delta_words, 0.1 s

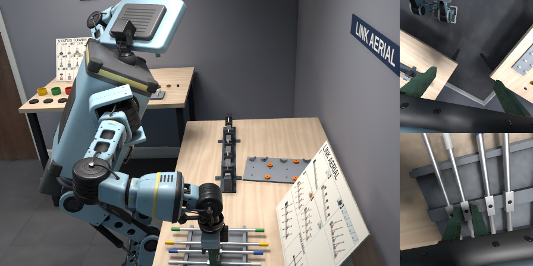R -19 830 824, 0 100 1, 10 -1 99, 20. L -244 492 1825, 0 100 0, -27 0 96, 110. Base. Camera 1628, -3 46 89, 100 7 0

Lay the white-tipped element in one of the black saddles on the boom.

R down 4 L right 0
